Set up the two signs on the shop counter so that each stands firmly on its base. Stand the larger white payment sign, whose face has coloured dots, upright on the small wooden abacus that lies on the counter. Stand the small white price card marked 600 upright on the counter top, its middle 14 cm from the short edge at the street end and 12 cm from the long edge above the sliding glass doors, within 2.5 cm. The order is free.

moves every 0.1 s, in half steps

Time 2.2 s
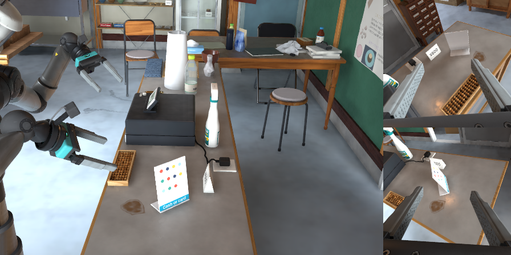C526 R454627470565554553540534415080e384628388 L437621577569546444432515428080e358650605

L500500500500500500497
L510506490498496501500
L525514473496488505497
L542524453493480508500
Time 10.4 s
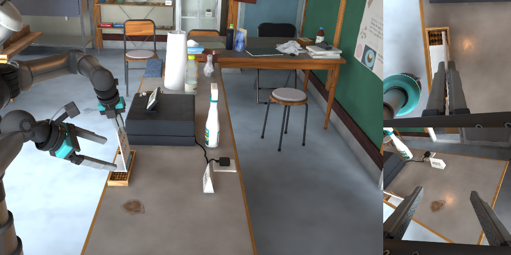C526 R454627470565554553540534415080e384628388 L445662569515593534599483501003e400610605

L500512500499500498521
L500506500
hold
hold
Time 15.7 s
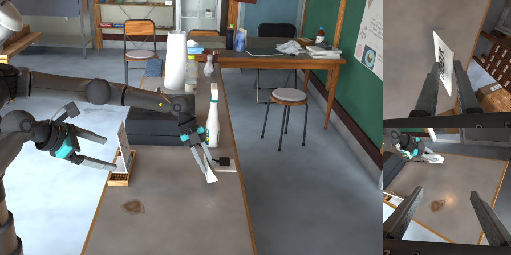C526 R454627470565555553540534415080e384628388 L522682544545586476589460522022e428624565

L466500465501502504500
L446500448500504507500
L433500435497504510500
L428502429498504511500
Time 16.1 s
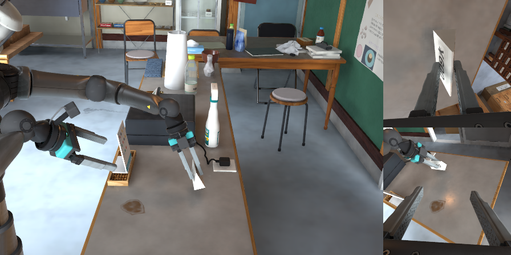C526 R454627470565554553540534415080e384628388 L510682532540588475591465521022e425624574

L426502426498506511500
L426500426498506511500e497492510
L426500426500506513500
L426500426500506513500
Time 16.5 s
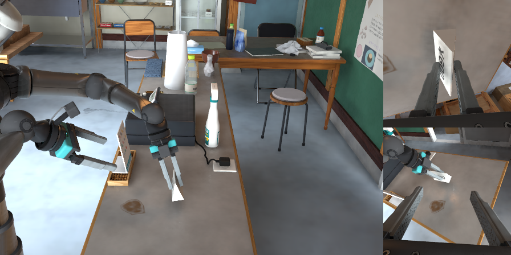C526 R454627470565555553540534415080e384628388 L494682516531591473595472517022e424623576

L426500426498506511500
L426500428498504511500
L426500426498504511500
L426500426500506510500
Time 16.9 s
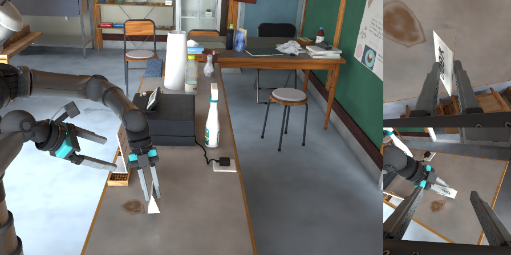C526 R454627470565554553540534415080e384628388 L477682500523593471597480514022e425623573

L428502429500506510500
L438508439500504510500
L451518452499504508500
L470530470
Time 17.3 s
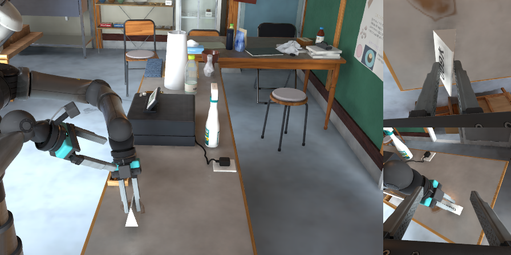C526 R454627470565554553540534415080e384628388 L465685488516594471598486511022e427625566

L488538487
L498534497498500501500e500512493
L500524500500500500516
L500512500500500500500
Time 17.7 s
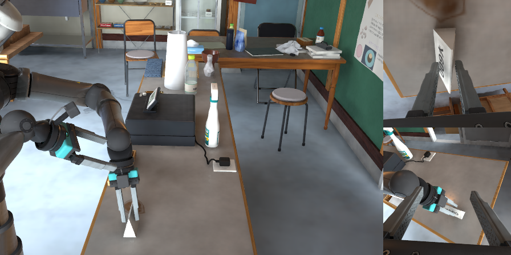C526 R454627470565554553540534415080e384628388 L464692487516594471599486511031e427628565

hold
hold
hold
hold
L498478507500500500507
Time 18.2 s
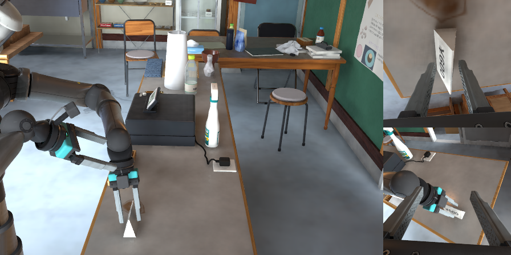C526 R454627470565554553540534415080e384628388 L464691487516594470599487510038e427628565

L494456515500500500520
L490432523
L486416528500500500518
L485408529
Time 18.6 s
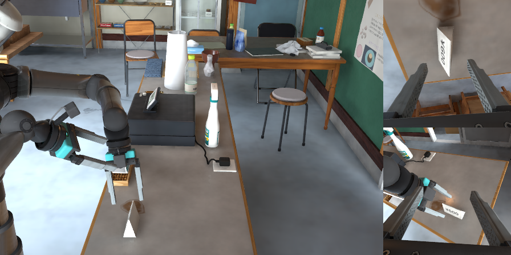C526 R454627470565554553540534415080e384628388 L462675492516594470598486511069e426622571

L485408529501500502510
L485412529
L488420527502500499503e493450523
L490436520e493458518
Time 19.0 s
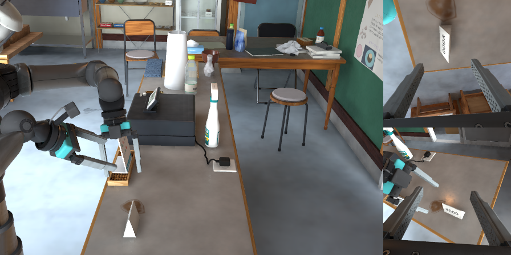C526 R454627470565554553540534415080e384628388 L459657498517594470598486511080e425612577

L492458513501500502500e496478508
L496480505
hold
hold
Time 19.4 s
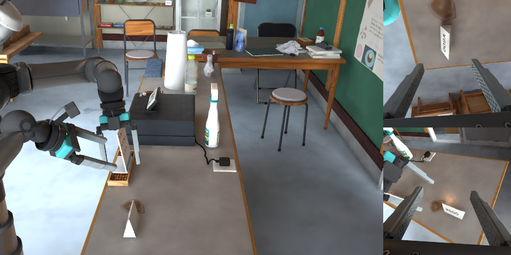C526 R454627470565554553540534415080e384628388 L458653499516594471598487511080e424609578

L500500500
hold
hold
hold
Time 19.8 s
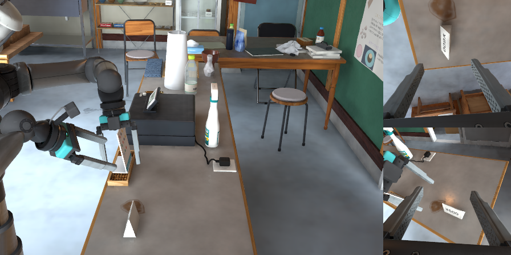C526 R454627470565554553540534415080e384628388 L458653499516594471599487511080e424609578

hold
hold
hold
hold
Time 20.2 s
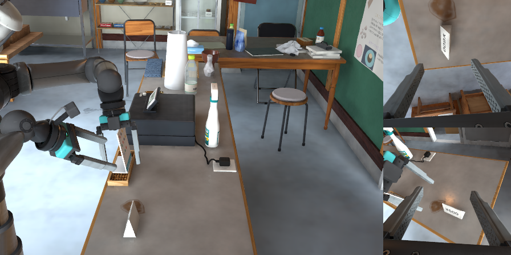C526 R454627470565554553540534415080e384628388 L458653499516594471599487511080e424609578

done
